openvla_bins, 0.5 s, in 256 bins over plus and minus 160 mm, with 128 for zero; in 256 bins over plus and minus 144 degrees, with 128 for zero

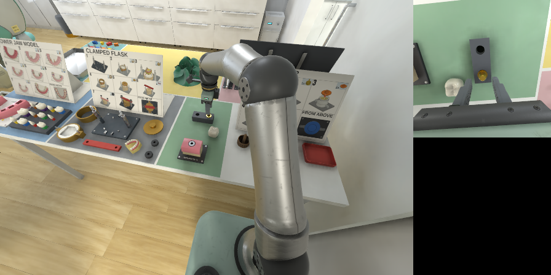R 11 -141 757, 0 60 80, 21 -78 59, 40. Camera 605, 0 -60 -80

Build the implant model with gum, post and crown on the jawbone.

129 136 140 128 128 128 94
